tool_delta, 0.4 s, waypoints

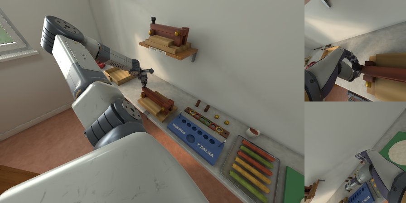R 493 266 -12, -21 9 97, 95 27 18, 96, tips 15 -12 123, 21 106 124, 4 106 125, -13 107 122, -28 104 102. L -63 483 658, 3 100 1, -22 2 -98, 25, tips 16 -28 124, 23 -67 125, 6 -68 125, -10 -41 58, -22 -40 52. Base. Head 63 46. Camera 633, 0 72 69, 100 0 0

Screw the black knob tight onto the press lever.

R500500500 L499500500499501522485t499487496i500505499m500508497r500499498l500500499 E499500
